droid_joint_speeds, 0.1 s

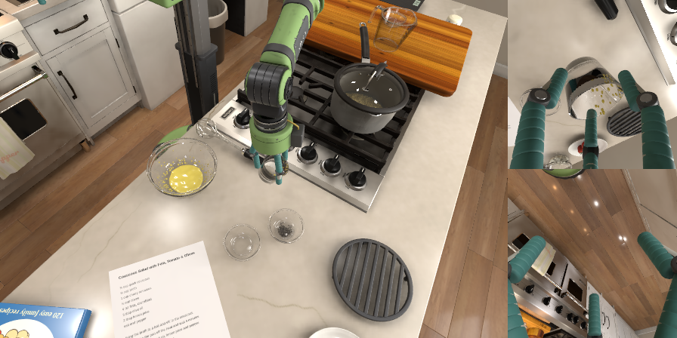R joints 114 9 -84 87 -67 101 -98, 412 34 1271, 0 0 -100, 0 100 0, 102. L joints 1 99 -19 80 94 -75 68, 341 632 1052, -5 14 -99, -98 19 8, 63. Torso joints 855. Camera 691 776 1589, -49 -27 -83, -55 83 5

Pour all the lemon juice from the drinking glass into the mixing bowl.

[0.00, 0.00, 0.00, -0.01, 0.00, 0.00, 0.00, 0.00, -0.32, -0.29, 0.07, -0.14, -0.93, 0.21, 0.16, 0.58, 0.000]
